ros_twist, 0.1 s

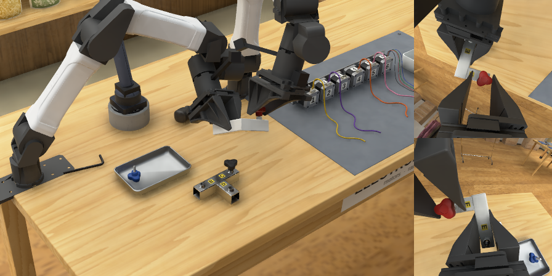R 324 62 145, 84 -31 -45, -14 -92 36, 25. L 334 117 168, 10 -39 -91, 3 92 -39, 40. Camera 1216 -700 986, -63 49 -60, 60 80 2

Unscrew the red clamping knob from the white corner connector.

right_twist: {linear: {x: 0.000, y: 0.000, z: 0.000}, angular: {x: 0.00, y: 0.00, z: 0.00}}
right_gripper: {position: 0.015}
left_twist: {linear: {x: 0.001, y: 0.010, z: -0.001}, angular: {x: 0.49, y: -0.26, z: -0.58}}
left_gripper: {position: 0.032}
